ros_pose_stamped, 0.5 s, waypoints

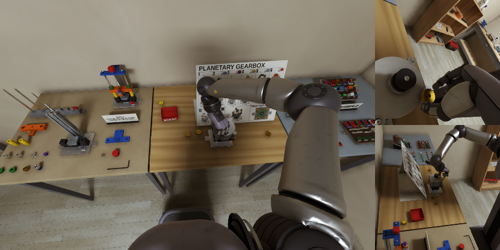R 436 -159 133, 1 0 -100, -87 -49 0, 17, tips 13 19 104, 13 60 105, 5 37 60, -8 34 54. Base. Camera 122 -6 669, 55 -4 -83, -7 -100 0
pose: {position: {x: 0.4362, y: -0.1591, z: 0.1335}, orientation: {x: -0.864, y: 0.503, z: -0.004, w: 0.001}}
gripper: {position: 0.0166}
thumb: {thumb_x: 0.0127, thumb_y: 0.0193, thumb_z: 0.1041}
index: {index_x: 0.0133, index_y: 0.0598, index_z: 0.1054}
middle: {middle_x: 0.0051, middle_y: 0.0371, middle_z: 0.0596}
ring: {ring_x: -0.0082, ring_y: 0.0339, ring_z: 0.0538}
base: {forward: 0.0000, left: 0.0000, turn_left: 0.000}

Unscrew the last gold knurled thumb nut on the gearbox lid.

pose: {position: {x: 0.4363, y: -0.1589, z: 0.1329}, orientation: {x: -0.374, y: 0.928, z: -0.004, w: -0.001}}
gripper: {position: 0.0174}
thumb: {thumb_x: 0.0127, thumb_y: 0.0183, thumb_z: 0.1041}
index: {index_x: 0.0123, index_y: 0.0600, index_z: 0.1054}
middle: {middle_x: 0.0056, middle_y: 0.0364, middle_z: 0.0620}
ring: {ring_x: -0.0082, ring_y: 0.0339, ring_z: 0.0556}
